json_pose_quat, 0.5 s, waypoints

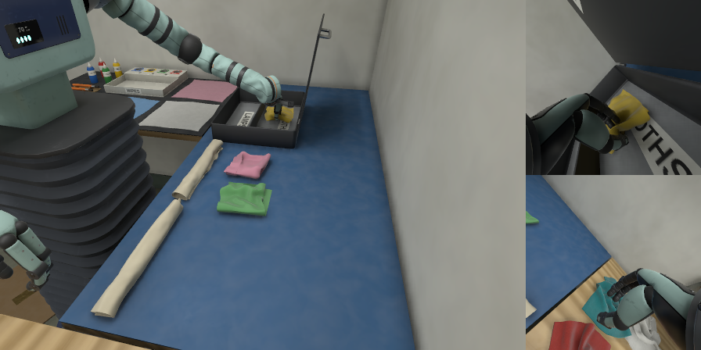R 349 -389 243, 0 0 -100, 100 9 0, 29, tips 12 19 105, 18 60 105, 3 60 105. L 440 539 32, -1 23 -97, 5 -97 -23, 21, tips 13 -22 104, 17 -56 105, 3 -56 105. Base. Camera 662 -528 527, -21 79 -58, 97 25 0
{"right": {"position": [0.349, -0.389, 0.243], "rotation": [0.001, -0.674, -0.738, -0.001], "gripper": 0.029, "thumb": [0.012, 0.019, 0.105], "index": [0.018, 0.060, 0.105], "middle": [0.003, 0.060, 0.105]}, "left": {"position": [0.440, 0.539, 0.032], "rotation": [0.118, -0.993, -0.026, 0.000], "gripper": 0.021, "thumb": [0.013, -0.022, 0.104], "index": [0.017, -0.056, 0.105], "middle": [0.003, -0.056, 0.105]}, "base": [0.000, 0.000, 0.000]}

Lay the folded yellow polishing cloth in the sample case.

{"right": {"position": [0.349, -0.388, 0.243], "thumb": [0.013, 0.018, 0.105], "middle": [0.003, 0.061, 0.105]}, "left": {"position": [0.432, 0.530, 0.137], "rotation": [0.044, -0.999, 0.019, -0.002], "gripper": 0.030, "thumb": [0.013, -0.018, 0.105], "index": [0.017, -0.060, 0.105], "middle": [0.003, -0.060, 0.105]}}
